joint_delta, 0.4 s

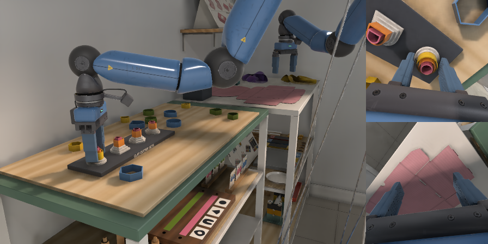R joints 7 29 85 0 -114 -7, 591 -277 152, 0 0 -100, 0 100 0, 94. L joints 68 20 81 0 -101 -8, 263 656 48, 0 0 -100, -87 50 0, 47. Torso joints 773. Base. Camera -490 789 335, 86 -43 -28, -45 -89 -2

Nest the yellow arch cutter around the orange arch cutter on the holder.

L500501506500493500505 B500500500
